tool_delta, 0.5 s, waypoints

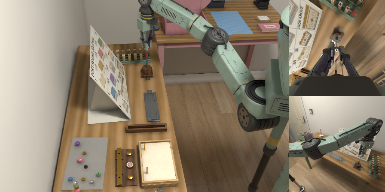R 12 780 1313, 0 100 0, 83 0 56, 14. Base. Camera 1760, 0 65 76, 100 0 0

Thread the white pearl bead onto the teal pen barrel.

R500499506500500500496 B500500500
